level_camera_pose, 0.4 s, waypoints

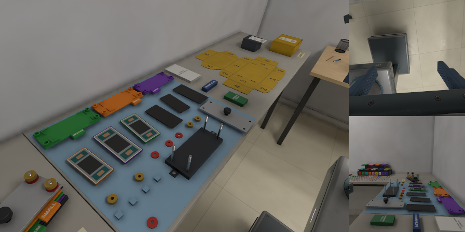R 586 262 591, 0 100 0, 68 0 74, 110. Base. Camera 543, 5 63 77, 100 -9 0
R647566398500600500568500574110 B500500500

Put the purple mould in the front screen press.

R646566398500600500568500574110 B545503579
